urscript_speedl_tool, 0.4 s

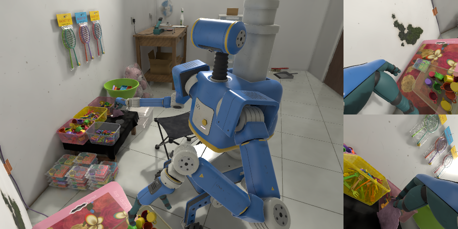R -444 755 1489, -55 78 31, -68 -63 38, 0, tips 15 37 125, 17 50 125, 6 45 63. L -61 583 425, 0 100 0, 92 0 39, 96, tips 15 12 123, 21 -106 124, 4 -106 125. Base. Camera 867, 0 48 88, 100 0 0

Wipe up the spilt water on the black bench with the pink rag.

speedl(in_tool([0.046, -0.148, 0.018, 0.28, 0.00, 0.00]), a=5) # right
rq_move(255) # right
set_thumb([0.000, 0.000, 0.000]) # right
set_index([0.000, 0.000, 0.000]) # right
set_middle([0.000, 0.000, 0.000]) # right
speedl(in_tool([0.000, 0.000, 0.000, 0.00, 0.00, 0.00]), a=5) # left
rq_move(0) # left
set_thumb([0.000, 0.000, 0.000]) # left
set_index([0.000, 0.000, 0.000]) # left
set_middle([0.000, 0.000, 0.000]) # left
set_base([0.000, 0.000, 0.000])
